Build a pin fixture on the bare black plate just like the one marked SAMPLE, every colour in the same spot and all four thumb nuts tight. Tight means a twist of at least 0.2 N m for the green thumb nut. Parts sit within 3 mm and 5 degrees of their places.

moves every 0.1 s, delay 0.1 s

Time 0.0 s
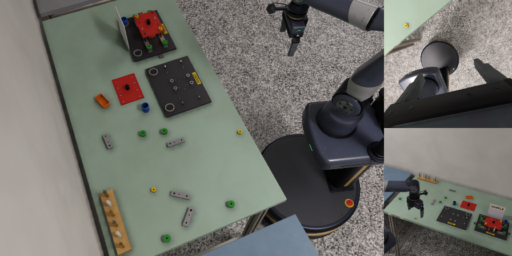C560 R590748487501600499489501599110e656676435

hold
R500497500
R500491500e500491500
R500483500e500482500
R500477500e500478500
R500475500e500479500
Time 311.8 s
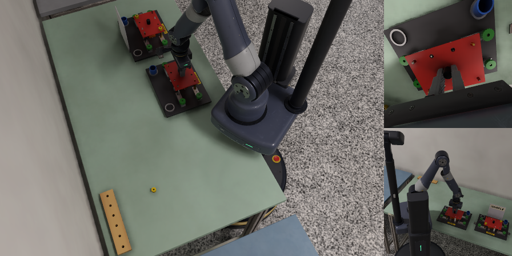C560 R492807498500600499462501592017e519670476

R500504500
hold
R500501500500500500511
hold
hold
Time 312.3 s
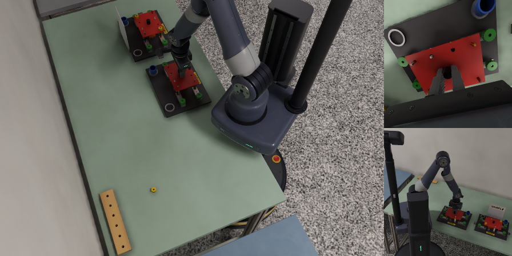C560 R492808498500600499462501592021e517671477

hold
R500499499
hold
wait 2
R500485499
R499472495
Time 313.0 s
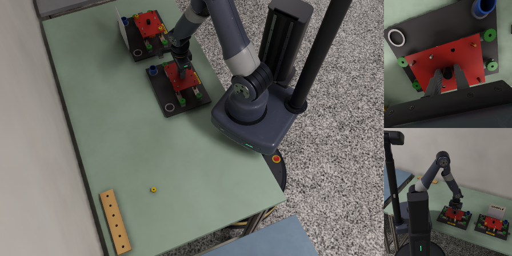C560 R492806498500600499462501592028e519670476

R491474479
R482485463500501500500
R478497456500502500500
R477504453500502500500
R478507453499502500500
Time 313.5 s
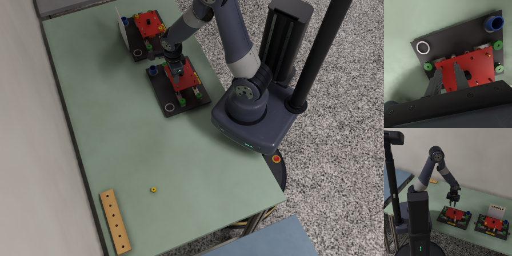C560 R485799482500600500464500593028e521665465

R479508452499502500503
R480509451499502501500
R482509451499502501500
R484509451499502500500
R486508450499502500500
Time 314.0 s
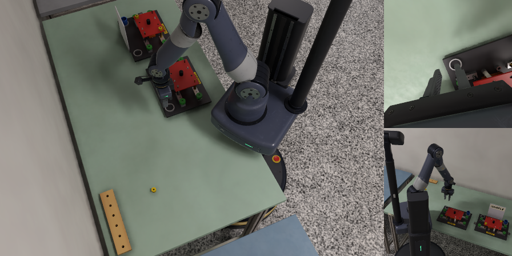C560 R475803455501600500467500594031e512668452

R488509448499502501500
R489509448500502501500
R491509449500502500500
R492509448499502500500
R494509447499502500500
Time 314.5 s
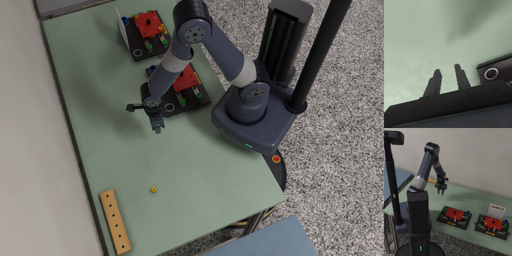C560 R469808428500600501471499596031e505672436

R496509447499503500500
R497508448
R498508448499502501503
R499509449499502501500
R499509449499502500500
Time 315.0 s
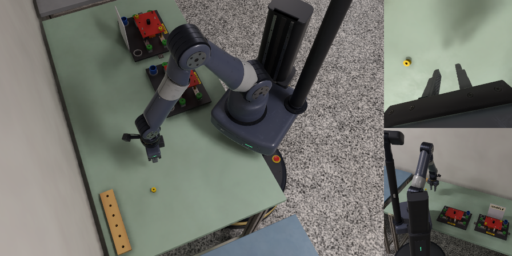C560 R468813399500600501475499597034e502677419

R498509450499502500500
R498510452499502500500
R499514461
R499516473499501500500
R500510486
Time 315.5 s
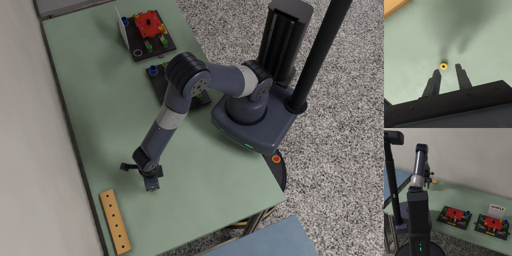C560 R468820374500600501478499598034e502686403

hold
R500499501
hold
hold
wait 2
R501499502
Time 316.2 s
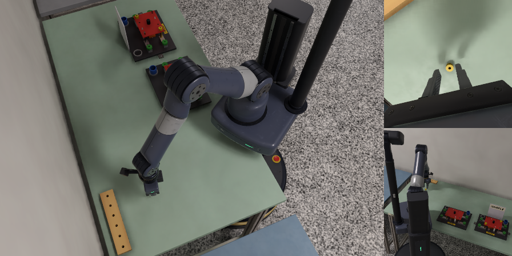C560 R468821372500600500478500598034e501689400

hold
hold
hold
R501507502
R502514503500500499492
R501514502
